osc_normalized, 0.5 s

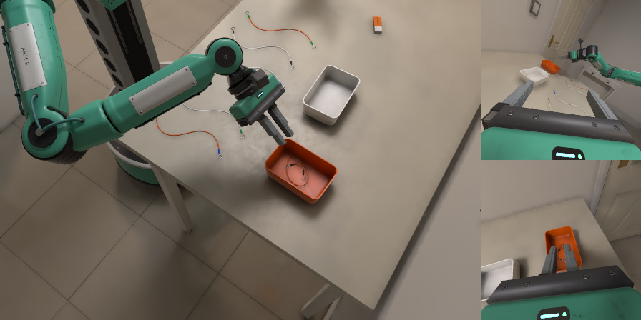R 716 -114 140, 79 2 -62, 3 -100 0, 16. L 468 301 184, 53 -84 -10, -80 -53 27, 110. Camera 945 -484 856, -32 33 -89, 74 68 -2

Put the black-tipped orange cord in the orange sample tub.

done
